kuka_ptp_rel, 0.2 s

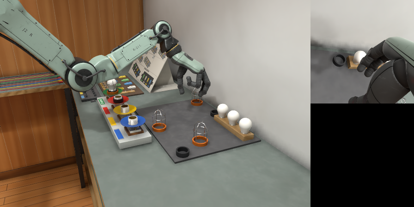R joints -24 33 80 -27 -88 44, 727 202 133, -1 0 -100, 91 -42 -1, 56, tips 19 19 149, 31 94 150, 8 94 150, -14 48 79. Torso joints 668. Base. Camera 419 -762 512, 15 91 -39, 98 -17 -3

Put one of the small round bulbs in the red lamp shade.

PTP_REL {A1 3.15, A2 5.80, A3 -10.35, A4 0.35, A5 4.82, A6 1.56}
